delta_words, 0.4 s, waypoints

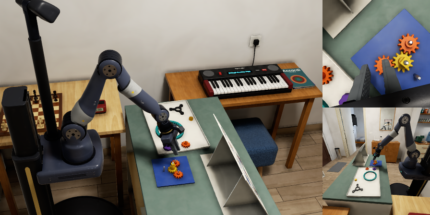R 110 1281 1343, 39 92 -11, -29 0 -96, 22. Base. Camera 1378, 2 61 80, 100 -3 0

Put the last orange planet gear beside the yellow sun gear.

R right 39 down 8 away 97 ccw 5 tipleft 1 open 22 B500500500
